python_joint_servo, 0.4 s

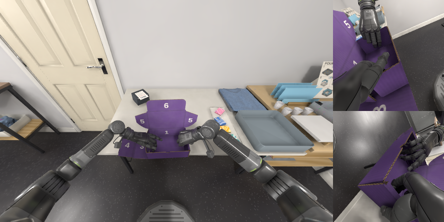R joints 34 35 -45 104 59 -69 -57, 444 -111 811, 35 -10 -93, -6 99 -13, 10, tips 15 32 123, 22 57 122, 5 56 122, -11 45 63, -21 40 54. L joints 33 35 -41 88 88 -72 -50, 409 116 794, -20 -18 -96, -19 97 -14, 0, tips 56 -104 74, 21 -84 125, 4 -94 125, -18 -143 99, -40 -121 88. Torso joints 311. Base. Head 0 41. Camera 88 0 1408, 73 0 -68, 0 -100 0
right.servo_j([0.590, 0.604, -0.787, 1.812, 1.024, -1.200, -0.986])
right.gripper.move(0.010)
right.move_thumb(0.015, 0.032, 0.123)
right.move_index(0.022, 0.057, 0.122)
right.move_middle(0.005, 0.056, 0.122)
right.move_ring(-0.011, 0.045, 0.063)
right.move_little(-0.021, 0.040, 0.054)
left.servo_j([0.582, 0.609, -0.722, 1.533, 1.534, -1.256, -0.868])
left.gripper.move(0.000)
left.move_thumb(0.056, -0.104, 0.074)
left.move_index(0.021, -0.084, 0.125)
left.move_middle(0.004, -0.094, 0.125)
left.move_ring(-0.018, -0.143, 0.099)
left.move_little(-0.040, -0.121, 0.088)
torso.move(0.311)
base.move(0.000, 0.000, 0.000)
head.move(0.001, 0.721)

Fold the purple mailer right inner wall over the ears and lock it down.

right.servo_j([0.629, 0.584, -0.826, 1.825, 0.951, -1.269, -0.932])
right.gripper.move(0.000)
right.move_thumb(0.018, 0.068, 0.107)
right.move_index(0.021, 0.048, 0.119)
right.move_middle(0.005, 0.041, 0.116)
right.move_ring(-0.011, 0.045, 0.061)
right.move_little(-0.021, 0.041, 0.052)
left.servo_j([0.581, 0.605, -0.724, 1.519, 1.536, -1.260, -0.868])
left.move_thumb(0.056, -0.104, 0.075)
left.move_middle(0.004, -0.093, 0.126)
left.move_ring(-0.017, -0.143, 0.100)
